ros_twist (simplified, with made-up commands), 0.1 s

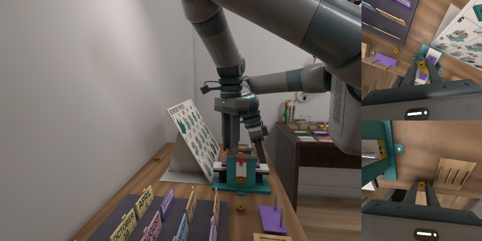R 328 -124 16, -25 -4 -97, 17 -99 0, 25. L 420 79 139, 0 -1 -100, 68 -73 1, 34. Camera 281 793 363, 39 -90 -17, -92 -39 -3

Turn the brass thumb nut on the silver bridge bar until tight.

right_twist: {linear: {x: 0.000, y: 0.000, z: 0.000}, angular: {x: 0.00, y: 0.00, z: 0.00}}
right_gripper: {position: 0.000}
left_twist: {linear: {x: 0.001, y: 0.002, z: 0.004}, angular: {x: -0.01, y: 0.00, z: 0.60}}
left_gripper: {position: 0.034}
